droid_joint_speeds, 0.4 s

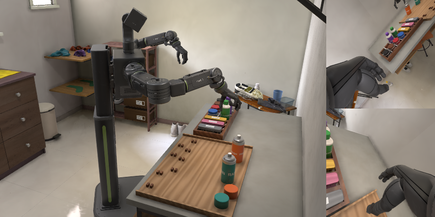R joints 104 81 -99 111 73 -62 36, 512 -378 200, 1 1 -100, 100 -3 1, 65, tips 13 0 104, 20 78 106, 5 78 105, -8 33 55, -18 33 50. L joints 143 87 -124 114 -69 70 163, 429 331 273, 0 -1 -100, -71 71 -1, 15, tips 13 -25 105, 20 -53 105, 5 -54 105, -9 -34 55, -18 -33 50. Torso joints 681. Base. Camera -16 -1639 734, 15 92 -37, 99 -16 0

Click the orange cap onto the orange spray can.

[-0.10, 0.39, 0.08, -0.27, 0.14, 0.10, -0.42, 0.19, 0.000, 0.000, 0.000, 0.000, 0.000, 0.000, 0.000, 0.000, 0.000, 0.000, 0.000, 0.000, 0.000, 0.000, 0.000, 0.00, 0.00, 0.00, 0.00, 0.00, 0.00, 0.00, 0.81, 0.000, 0.000, 0.000, 0.000, 0.000, 0.000, 0.000, 0.000, 0.000, 0.000, 0.000, 0.000, 0.000, 0.000, 0.000, 0.000, 0.000, 0.000, 0.000]
